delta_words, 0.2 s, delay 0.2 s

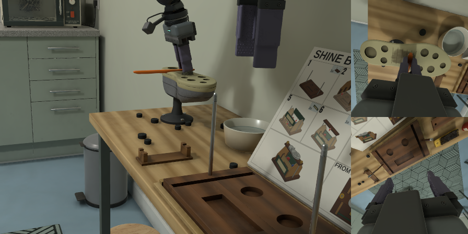R 113 76 588, 0 100 0, 8 0 -100, 94. L 35 193 1160, 24 97 9, 40 -1 -92, 12. Base. Camera 367, 1 28 96, 100 -4 0

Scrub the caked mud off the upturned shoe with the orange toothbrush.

R left 1 away 1 L left 11 down 3 away 27 tipaway 1 close 11 B500500500
